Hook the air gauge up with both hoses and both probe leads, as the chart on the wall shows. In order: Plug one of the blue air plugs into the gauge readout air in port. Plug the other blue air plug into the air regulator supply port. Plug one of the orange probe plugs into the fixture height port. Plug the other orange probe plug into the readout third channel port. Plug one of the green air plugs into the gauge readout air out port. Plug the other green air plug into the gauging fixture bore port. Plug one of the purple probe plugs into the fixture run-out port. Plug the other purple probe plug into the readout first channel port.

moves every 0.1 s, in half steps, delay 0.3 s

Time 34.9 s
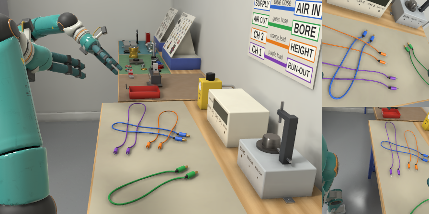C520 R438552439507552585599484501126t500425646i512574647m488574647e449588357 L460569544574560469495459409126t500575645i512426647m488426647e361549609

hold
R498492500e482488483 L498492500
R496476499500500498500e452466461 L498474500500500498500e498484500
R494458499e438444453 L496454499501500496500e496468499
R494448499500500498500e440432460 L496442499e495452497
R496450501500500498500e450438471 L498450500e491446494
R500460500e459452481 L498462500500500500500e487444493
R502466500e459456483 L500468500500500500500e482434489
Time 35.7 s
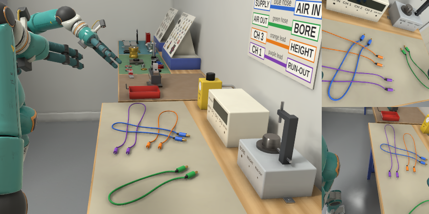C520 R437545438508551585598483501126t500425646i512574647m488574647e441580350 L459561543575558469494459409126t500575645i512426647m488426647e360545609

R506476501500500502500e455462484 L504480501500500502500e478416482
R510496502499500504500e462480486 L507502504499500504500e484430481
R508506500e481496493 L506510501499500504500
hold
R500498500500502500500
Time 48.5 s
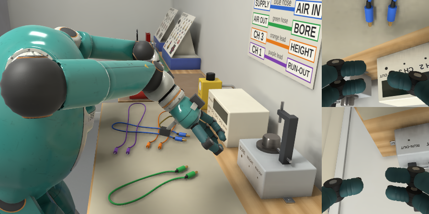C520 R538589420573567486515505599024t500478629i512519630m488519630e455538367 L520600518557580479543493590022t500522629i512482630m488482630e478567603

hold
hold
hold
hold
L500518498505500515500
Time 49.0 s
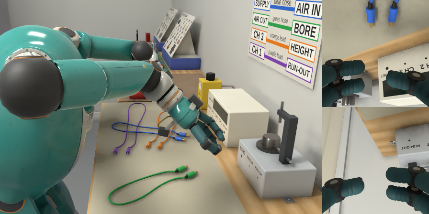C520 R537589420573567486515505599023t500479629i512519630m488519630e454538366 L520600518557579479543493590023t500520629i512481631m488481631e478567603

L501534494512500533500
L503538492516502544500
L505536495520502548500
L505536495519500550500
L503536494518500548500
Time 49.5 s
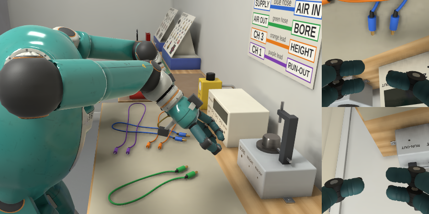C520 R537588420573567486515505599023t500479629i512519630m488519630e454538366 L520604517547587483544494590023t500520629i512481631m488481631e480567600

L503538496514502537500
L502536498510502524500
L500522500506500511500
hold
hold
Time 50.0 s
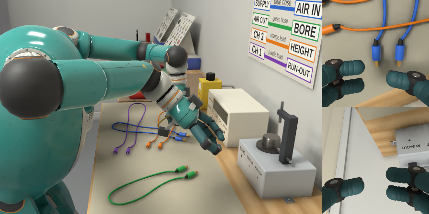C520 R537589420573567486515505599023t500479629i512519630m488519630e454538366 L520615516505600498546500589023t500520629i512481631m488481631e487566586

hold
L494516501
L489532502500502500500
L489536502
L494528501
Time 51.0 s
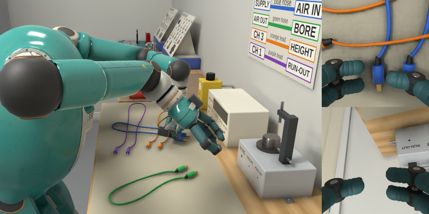C520 R537589420573567486515505599023t500479629i512519630m488519630e454538366 L517625517500600500547500588023t500520629i512481631m488481631e486572584

L497512493
L498508498
hold
L500500500
hold
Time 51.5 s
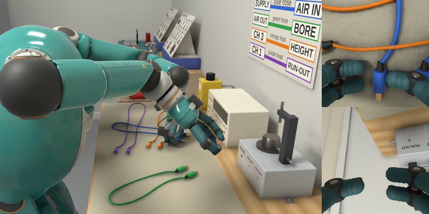C520 R537589420573567486515505599023t500479629i512519630m488519630e454538366 L517630514500600500547500588023t500520629i512481631m488481631e486574583

hold
L500502500
L500504500
hold
hold
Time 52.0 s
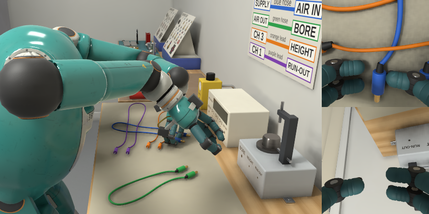C520 R537589420573567486515505599023t500479629i512519630m488519630e454538366 L517630514500600500547500588023t500520629i512481631m488481631e486574583

L498502502t500495500i500505500m500505500
L498500502
L498500502i500505500m500505500
L498502500t500497500i500505500m500505500
L500502500t500501500i500505500m500505500
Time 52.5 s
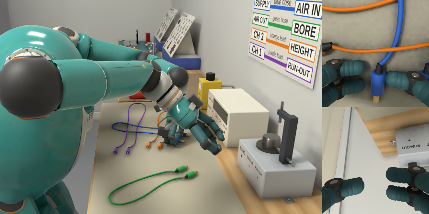C520 R537589420573567486515505599023t500479629i512519630m488519630e454538366 L516631514500600500547500588021t500520629i512481631m488481631e486574583

Lt500502500i500505500m500499500
Li500505500m500499500
Li500505500
Lt500499500i500499500
L500500500t500495498i500502498m500504498
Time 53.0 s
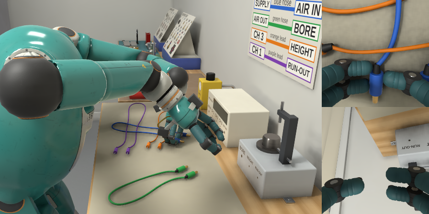C520 R537589420573567486515505599023t500479629i512519630m488519630e454538366 L516631515500600500547500588012t500517629i512489631m488486631e486575583

L500486500t500490495i500505496m500508496
L500466502t500487493i500509495m500510495
L501440504497498493500i500510495m500510496
L500424510492494486500t500489494
L502424521487490471500
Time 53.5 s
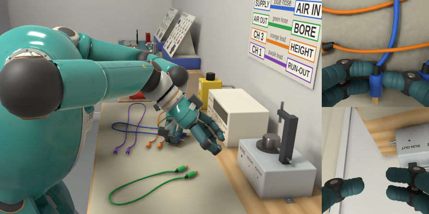C520 R537589420573567486515505599023t500479629i512519630m488519630e454538366 L516628515500600500547500588008t500515628i512491630m488488629e486574583

L502436531483486460500t500488494i500510495m500510495
L503450539480484454500
L506462546481484450500
L507474550481484450500
L507482552482484452500
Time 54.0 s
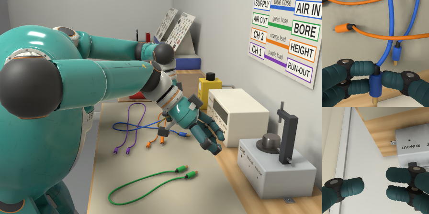C520 R537589420573567486515504599023t500479629i512519630m488519630e454538366 L517611519521597492541499591007t500514628i512491630m488488630e483567594

L511488563487480459500
L517494574491478474500
L519504575497478504500
L520512569504480531500
L522516559506482548500
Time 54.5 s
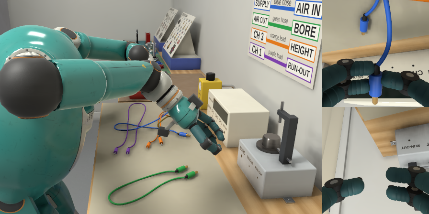C520 R537589420573567486515504599023t500479629i512519630m488519630e454537366 L520603535566574485522500597007t500514629i512491630m488488630e468570615

L519518550504484554500
L520522544504486556500
L525526543504488556500
L532536536502490553500
L539542530502490547500
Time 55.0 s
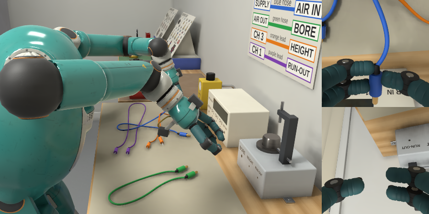C520 R537589420573567486515505599023t500479629i512519630m488519630e454538366 L525608553538593497504501600007t500514629i512491630m488488630e465564619

L543546520501494527500
L545540510501496508500
L537528507
L528512505
L516504503
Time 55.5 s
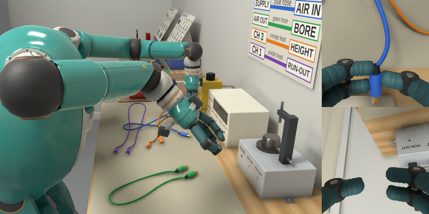C520 R537589420573567486515505599023t500479629i512519630m488519630e454538366 L533617561500600500496500600007t500514629i512491630m488488630e475565608

hold
L500500500500500498500
hold
hold
hold
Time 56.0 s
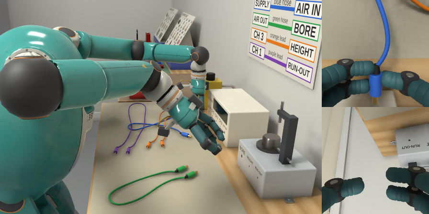C520 R537589420573567486515505599023t500479629i512519630m488519630e454538366 L539621562499600500495500600007t500514629i512491630m488488630e478567604

L509500498500492502500t500486492i500513493m500512494
L515500495499486504500t500484489i500515491m500514492
L515500497500490502500t500483489m500515492
L512500500i500515491
L512500502
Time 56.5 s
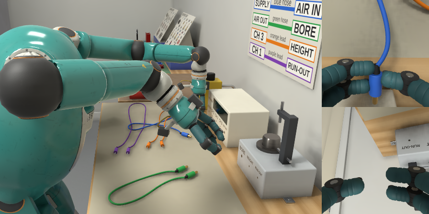C520 R537589420573567486515505599023t500479629i512519630m488519630e454538366 L540621562499600500491500600007t500514629i512491630m488488630e478567604

L512500500
L512500500
L512498500
hold
L504500501
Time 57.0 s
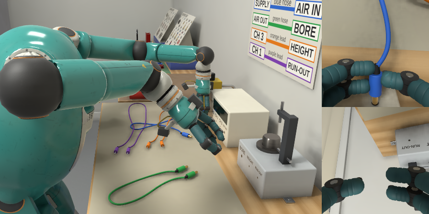C520 R537589420573567486515505599023t500479629i512519630m488519630e454538366 L544621561499600499488500599006t500514629i512492630m488488630e480567601

hold
hold
L508500501
L514500503
L518500501
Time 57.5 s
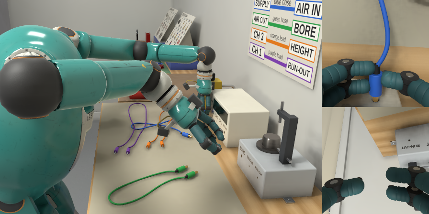C520 R537588420573567486515505599023t500479629i512519630m488519630e454538366 L544621562499600500488500599006t500514629i512492630m488488630e481566600

L516500501
L520500502
L524500504
hold
hold
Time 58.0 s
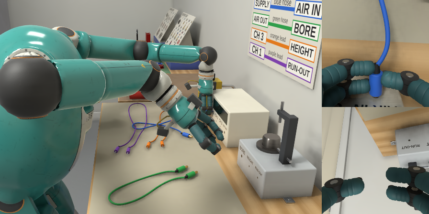C520 R537588420573567486515505599023t500479629i512519630m488519630e454538366 L546621562498600500489500599006t500514629i512492630m488489630e482566598

hold
hold
L512502502
L506502501
L502502500
L498502500
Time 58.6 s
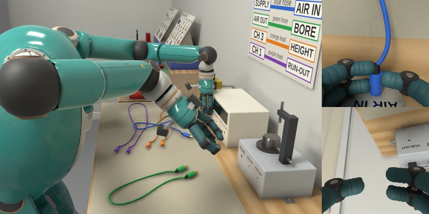C520 R537588420573567486515504599023t500479629i512519630m488519630e454538366 L547621562501600500489500599006t500514629i512492630m488489630e482566598

hold
hold
hold
Lt500485490i500513492m500513492
L502502500t500493495i500504496m500505496
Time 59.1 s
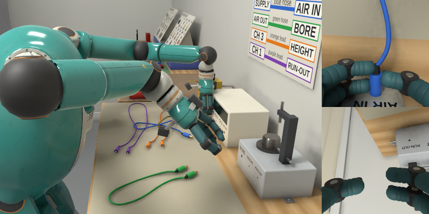C520 R537589420573567486515505599023t500479629i512519630m488519630e454538366 L547621562500600500489500599006t500514629i512492630m488488630e481566599

Lt500503500i500493499m500496499
L502500500t500507501i500489500m500492500
L500486500t500507502i500488501m500492501
L496470497500500502500t500506501i500492501m500493501
L487452492499508492500t500502500i500497500m500495500e492472521
L479440484501516482500m500498500
L472448473502522468500i500501500m500501500
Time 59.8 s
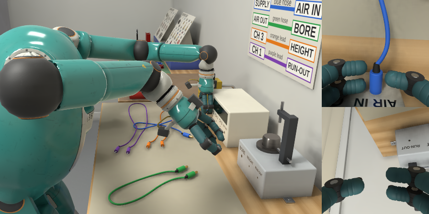C520 R537589420573567486515505599023t500479629i512519630m488519630e454538366 L547619562500600500489500599021t500520630i512481630m488481631e482566598

L468466462502528458500t500499500
L469478458502532454500
L470484452504532454500m500501500
L467492445506536465500
L468498441508540479500
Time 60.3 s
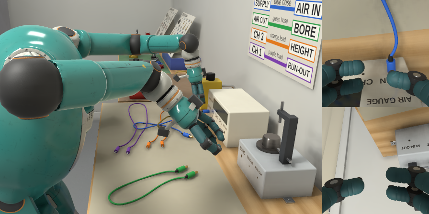C520 R537589420573567486515505599023t500479629i512519630m488519630e454538366 L541606555528596499509498600024t500521630i512480630m488480631e475561608

L474500442511540504500
L478500445515538529500
L481502446517536542500
L481508446516532546500
L481522450514530545500
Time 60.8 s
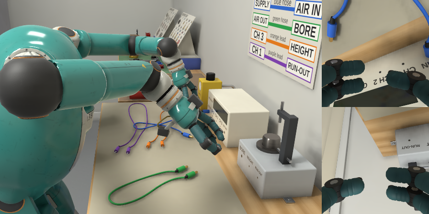C520 R537588420573567486515505599023t500479629i512519630m488519630e454538366 L533605539541591493542488590023t500521630i512481630m488480631e474562611

L482534456511528539500
L489542474508520524500
L496542489502510509500
L498528498
L500508500500500500500
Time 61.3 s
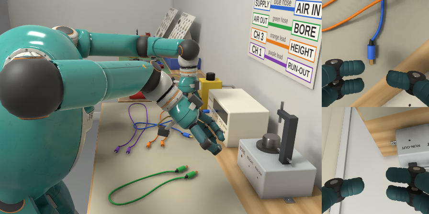C520 R537589420573567486515505599023t500479629i512519630m488519630e454538366 L528610527504600498568498574023t500521630i512481630m488480631e486560591

hold
hold
L495530505500502500500
L490558508500504500500
L493562507
